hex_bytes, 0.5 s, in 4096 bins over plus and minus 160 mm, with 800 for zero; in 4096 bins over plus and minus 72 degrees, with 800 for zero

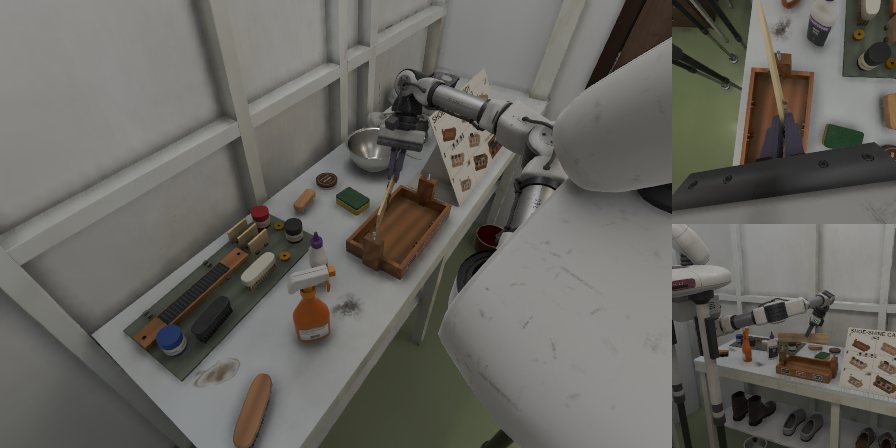R 135 589 771, -17 89 -43, -95 -3 32, 5. Base. Camera 795, -2 70 71, 100 3 0

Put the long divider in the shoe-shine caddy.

537656AEA8188007D7FF1800800800
